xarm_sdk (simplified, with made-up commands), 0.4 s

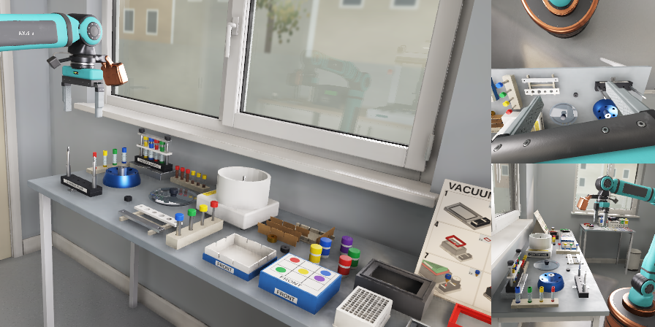R 486 -13 331, 0 0 -100, 0 100 0, 110. Camera -383 -913 533, 89 38 -26, 41 -90 10
arm.set_servo_cartesian([485.9, -12.8, 331.3, -180.0, -0.1, 180.0])
arm.set_gripper_position(850)

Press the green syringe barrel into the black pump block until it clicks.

arm.set_servo_cartesian([492.8, -8.9, 332.3, -180.0, -0.1, 179.5])
arm.set_gripper_position(497)
